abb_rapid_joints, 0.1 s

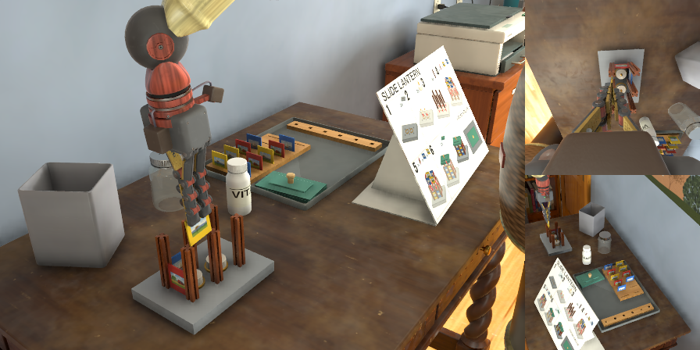R joints -29 55 21 53 -5 57 -36, 683 345 186, -5 -11 -99, 93 -38 -1, 2. Torso joints 399. Base. Camera 350 1041 629, 27 -85 -45, -96 -28 -3
MoveAbsJ [-29.3,54.9,20.6,53.4,-4.7,56.5,-35.9], vmax, fine, tool0;
g_MoveTo 1.9;
Set_torso [399.2];
Set_base [0.0,0.0,0.0];

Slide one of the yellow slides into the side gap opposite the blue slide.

MoveAbsJ [-29.3,54.6,21.0,53.8,-4.4,55.3,-36.0], vmax, fine, tool0;
g_MoveTo 0.0;
Set_base [-0.1,0.1,0.0];
